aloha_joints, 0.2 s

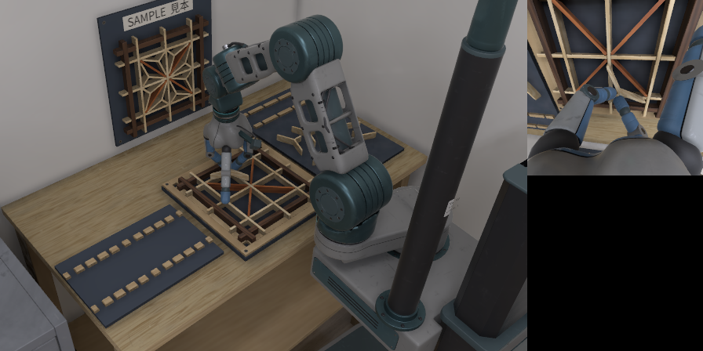R joints -74 69 25 109 9 43 -53, 498 149 866, 7 -12 -99, 63 77 -5, 0, tips 0 -10 158, 129 0 133, 0 9 157, -126 0 136. Torso joints 561. Base. Camera -408 785 1759, 59 -49 -64, -60 -80 5
[-1.293, 1.208, 0.433, 1.895, 0.165, 0.746, -0.922, 0.00, 0.000, -0.010, 0.158, 0.129, 0.000, 0.133, 0.000, 0.009, 0.157, -0.126, 0.000, 0.136, 0.561, 0.000, 0.000, 0.000]

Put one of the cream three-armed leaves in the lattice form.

[-1.293, 1.208, 0.435, 1.896, 0.164, 0.743, -0.921, 0.00, 0.000, -0.003, 0.155, 0.128, 0.000, 0.133, 0.000, -0.002, 0.152, -0.125, 0.000, 0.136, 0.561, 0.000, 0.000, 0.000]
